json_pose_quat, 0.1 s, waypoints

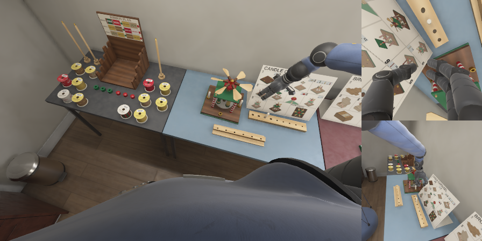R 653 -612 181, 27 4 -96, -45 89 -9, 23, tips 0 -23 176, 15 22 178, -15 22 178. Base. Camera 120 -19 929, 48 -6 -88, -12 -99 -1
{"arm": {"position": [0.653, -0.612, 0.181], "rotation": [0.139, -0.236, 0.962, -0.014], "gripper": 0.023, "thumb": [0.000, -0.023, 0.176], "index": [0.015, 0.022, 0.178], "middle": [-0.015, 0.022, 0.178]}, "base": [0.000, 0.000, 0.000]}

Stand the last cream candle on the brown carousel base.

{"arm": {"position": [0.609, -0.636, 0.153], "rotation": [0.177, -0.026, 0.984, 0.004]}}
